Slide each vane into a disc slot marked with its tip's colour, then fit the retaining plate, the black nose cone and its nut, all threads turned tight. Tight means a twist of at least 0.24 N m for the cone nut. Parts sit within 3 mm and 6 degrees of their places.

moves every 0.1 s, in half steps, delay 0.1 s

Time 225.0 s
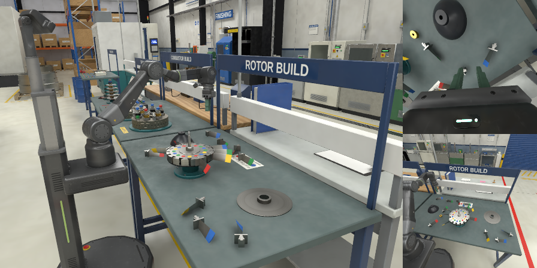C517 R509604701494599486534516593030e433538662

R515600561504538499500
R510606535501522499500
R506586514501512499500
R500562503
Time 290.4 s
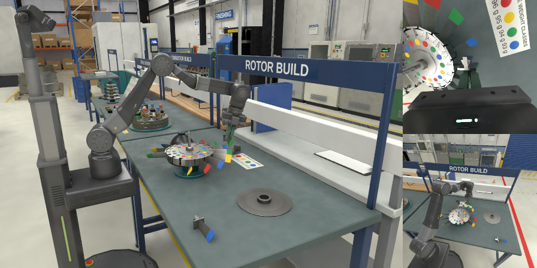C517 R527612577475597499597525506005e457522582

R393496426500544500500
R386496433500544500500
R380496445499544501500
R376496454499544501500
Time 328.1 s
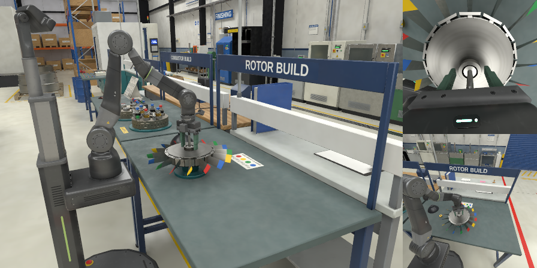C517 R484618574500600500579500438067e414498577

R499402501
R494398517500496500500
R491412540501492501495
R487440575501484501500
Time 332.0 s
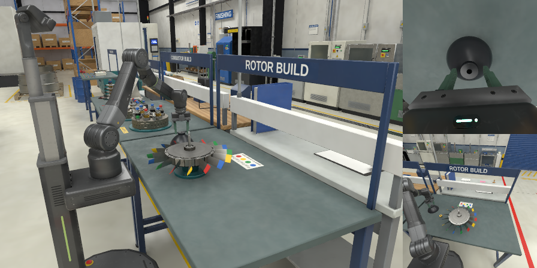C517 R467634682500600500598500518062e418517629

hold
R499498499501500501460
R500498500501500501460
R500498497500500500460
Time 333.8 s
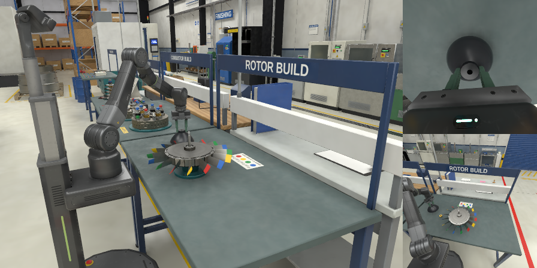C517 R468629681500600500598500517043e417516628

R511412426500516500500
R514422415500518500500
R516432405500520500500
R516436402500522500500
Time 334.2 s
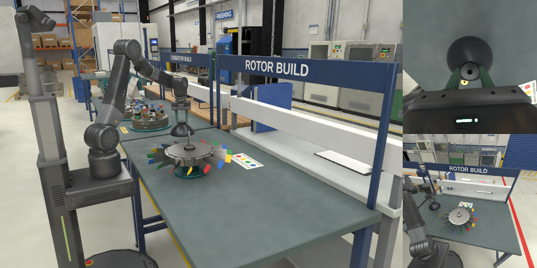C517 R470612666500600500600500505043e413506613

R516440400500522500500
R516442400500522500500
R516444397500524500500
R516446397500524500500
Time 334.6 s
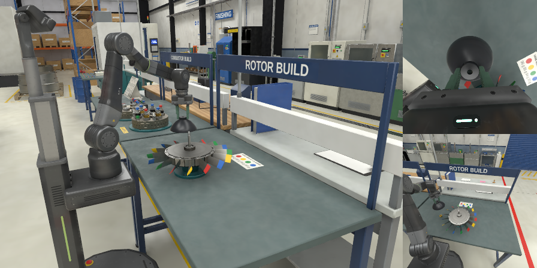C517 R473600644500600500599500488043e408499597

R517448395500522500500
R517448395499522499500
R517450395499524499500
R517452395500524500500
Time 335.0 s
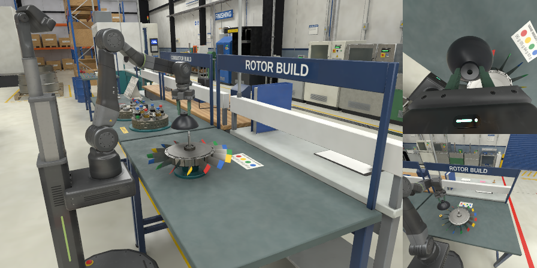C517 R477589622500600500596500471043e401496585

R517454395500524500500
R519454394500524500500
R517458393499524499500
R517462393499524499500
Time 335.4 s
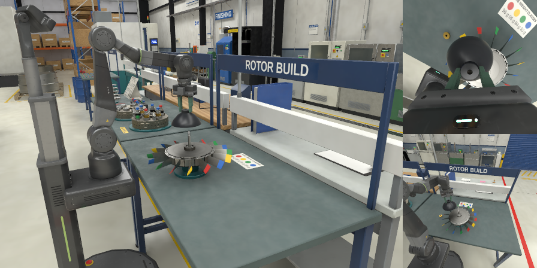C517 R480580600500600500589501454043e396494577

R519470394500522500500
R519480400500522500500
R513502425499518499500
R507518453499510499500
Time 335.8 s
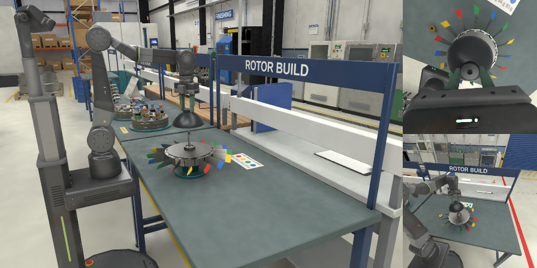C517 R484576578500600500580501440043e394494573

R503522480
R500516494500502500500
R500508500
hold
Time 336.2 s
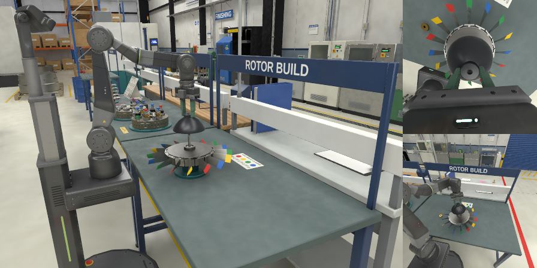C517 R484581574500600500578500438043e396494573

hold
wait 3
R497496503
hold
hold
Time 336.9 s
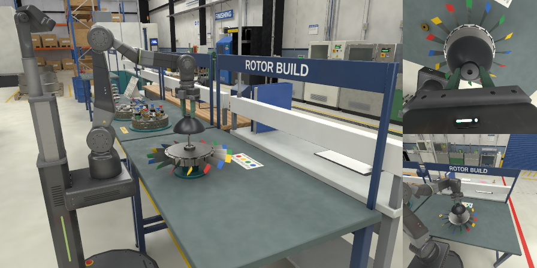C517 R485581574500600500578500438043e396494573

hold
R497500500
R496506499
R496514499
R497522500
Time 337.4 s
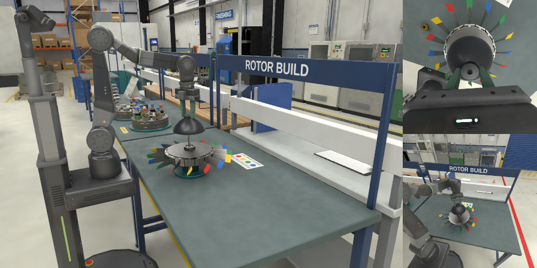C517 R484582574500600500578500438043e396494573

R497534500
R497544500
R499544501
R499540501
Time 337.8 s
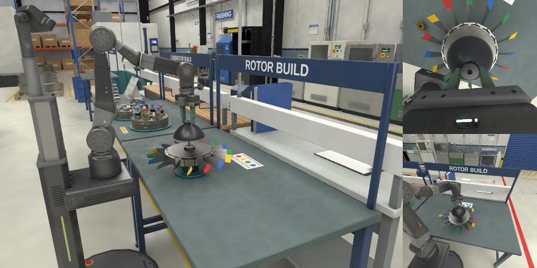C517 R484590574500600500578500438043e399494573

R497534500
R499526499
R499520499
R497516500
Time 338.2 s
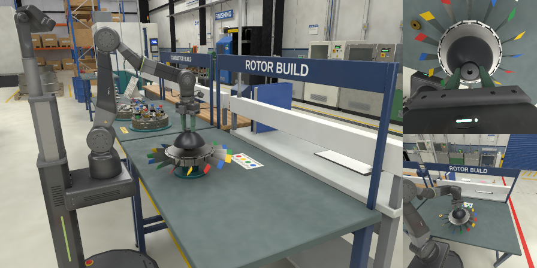C517 R484598574500600500578500438043e403495574

R497514500
R499514501
R497512500
R497510500
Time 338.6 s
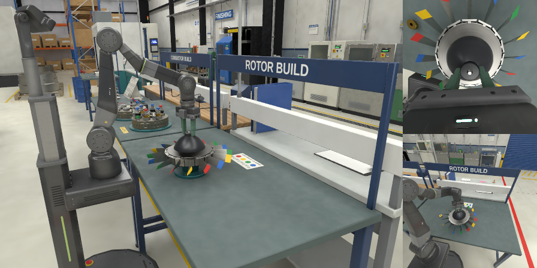C517 R484603574500600500578500438043e405496575

R499506499
R499504501
R499502501
hold
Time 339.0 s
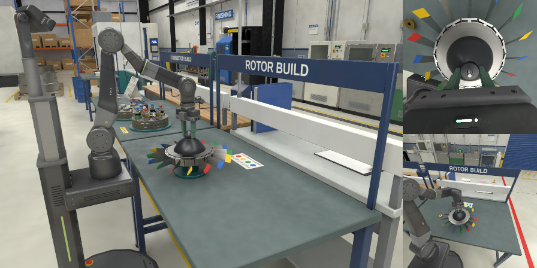C517 R484605574500600500578500438043e407496575

hold
R497504500500500500513
hold
hold
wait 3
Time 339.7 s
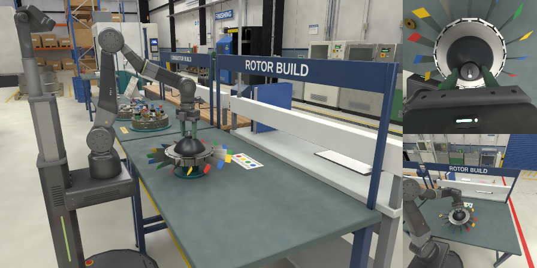C517 R484605574500600500578500438056e407496575

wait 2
R500480500
R499458501500498500500
R496446507500488500500
R491446517500474500500
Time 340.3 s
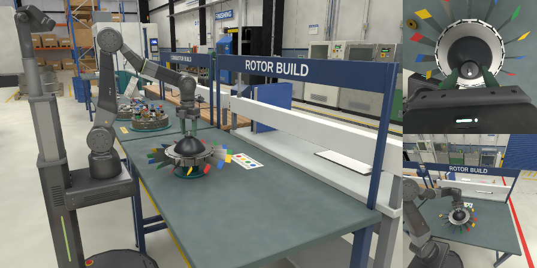C517 R484601574500600500579500438056e405495575

R486458537500446500500
R479476552500422500500
R476492561500408500500
R476504564500402500500
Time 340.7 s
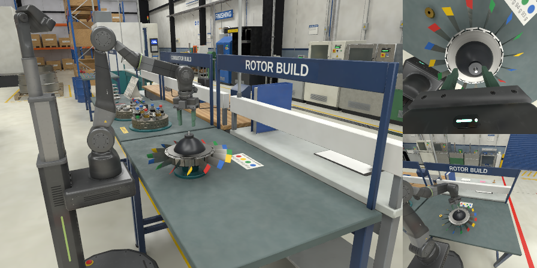C517 R482593581500600500596500471056e398494574

R474514565500400500500
R474518565501400501500
R474522565501398501500
R474526565500398500500
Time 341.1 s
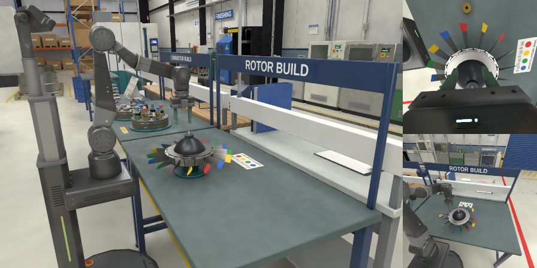C517 R476595595500600500590500543056e396494576

R476528566500400500500
R477530565501400501500
R476534564501400501500
R476536564500400500500
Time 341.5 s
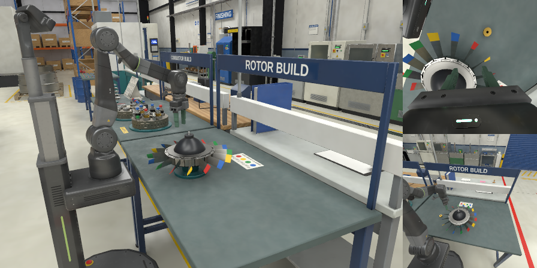C517 R472601609500600500535500594056e398495580

R474540565500398500500
R474548565501398501500
R476562564501400501500
R477576559501406501500
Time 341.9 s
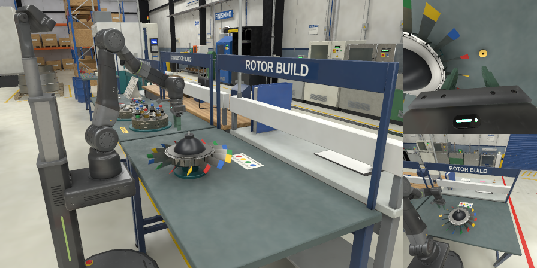C517 R466610624500600499461500592056e402496587

R480588548500424500500
R486590534501446499500
R491576517503470500500
R497556506501488501500
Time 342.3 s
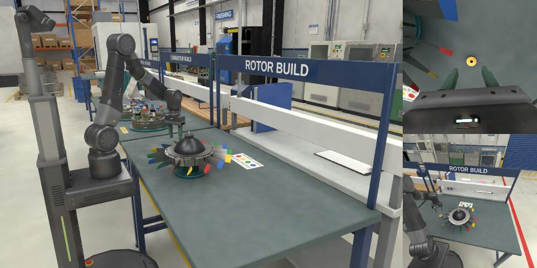C517 R463629635500600499417500556056e411501601

R499536499
R499522499501500499500
R499510499
hold
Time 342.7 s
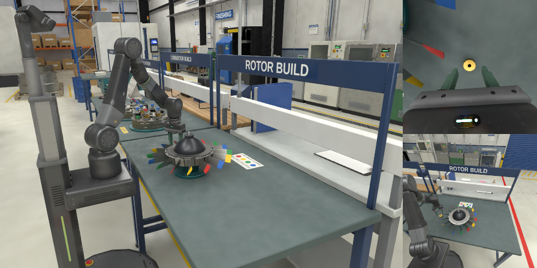C517 R462638635500600500414500552056e416505607

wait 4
R500498497
hold
hold
hold
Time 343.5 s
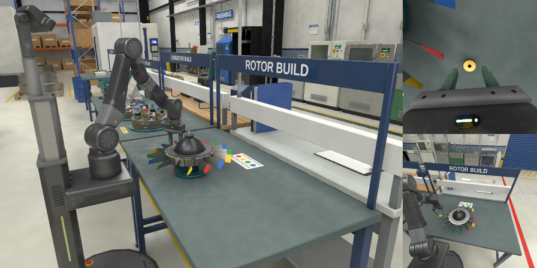C517 R462638635500600500414500552056e416505607

R500522497
R500544497
R500550497
R500540497
R500524497
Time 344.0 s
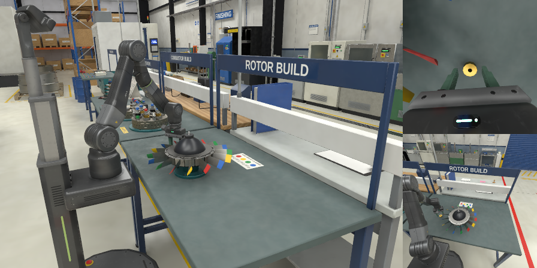C517 R463646635500600500414500552056e420508611

hold
hold
R499498499500500500460
R499498499500500500460
R499498499500500500460
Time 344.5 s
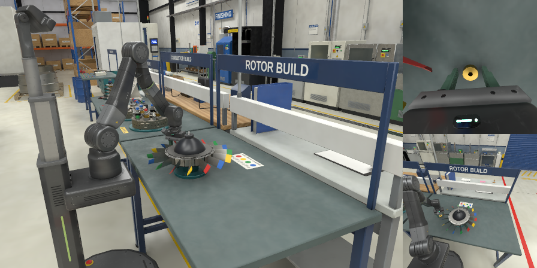C517 R463649635500600500414500552056e422510613

hold
R499498499500500500460
R499498499500500500465
hold
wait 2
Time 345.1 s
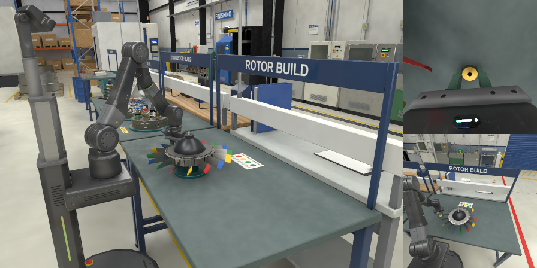C517 R463649635500600500414500552035e422510613

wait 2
R500480500
R501458499500498500500
R503428494500494500500
R509406489500488500500
R520398477500476500500
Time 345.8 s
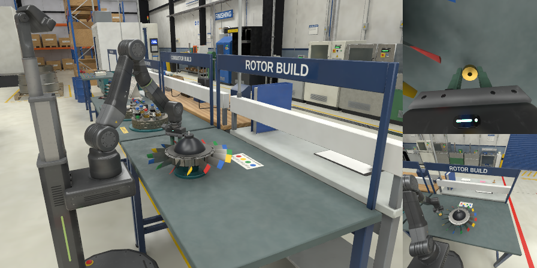C517 R463640635500600500413500550035e417506608

R534402466500464500500
R550414453500450500500
R560428446500436500500
R565440438500426500500
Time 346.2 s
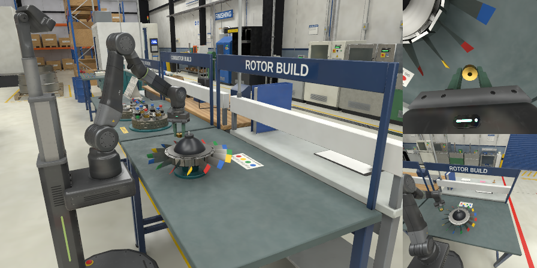C517 R470620628500600500403500526035e410499594

R565448429499420499500
R558450420499414499500
R545450412499412499500
R528448407499412499500
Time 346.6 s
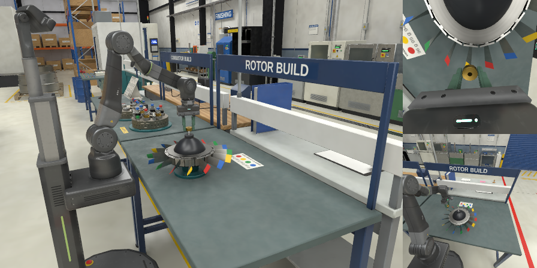C517 R484608613500600500405500468035e411498587

R512450404499412499500
R499452402500414500500
R490454402500418500500
R487462411499426499500
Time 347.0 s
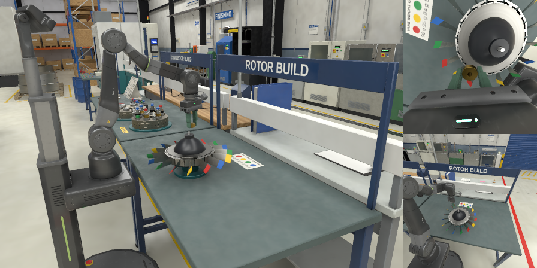C517 R487597593500600500444500417035e406496579

R486476424497436500500
R490494445499454501500
R494506466500470500500
R497514483
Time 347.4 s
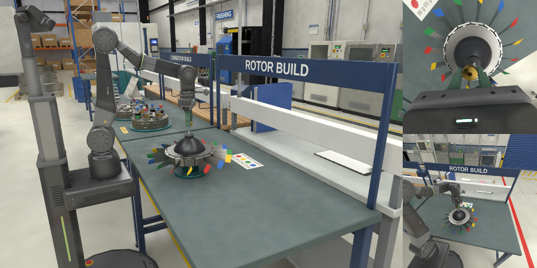C517 R485592576500600500487500401035e401495574

R497516494500496500500
hold
R499502501
R499498501499500499500
